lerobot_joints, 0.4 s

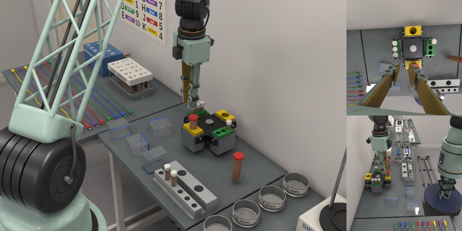R joints -29 38 111 0 31 -140, 658 354 193, 1 1 -100, -18 -98 -1, 30. Torso joints 156. Camera -90 -620 913, 48 69 -54, 82 -57 1
{"j1.pos": -29.3, "j2.pos": 37.9, "j3.pos": 110.7, "j4.pos": 0.3, "j5.pos": 30.8, "j6.pos": -140.5, "grip.pos": 17, "t1.pos": 155.6}

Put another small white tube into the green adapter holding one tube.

{"j1.pos": -28.1, "j2.pos": 34.1, "j3.pos": 122.9, "j4.pos": 0.3, "j5.pos": 23.3, "j6.pos": -120.9, "grip.pos": 17, "t1.pos": 155.5}
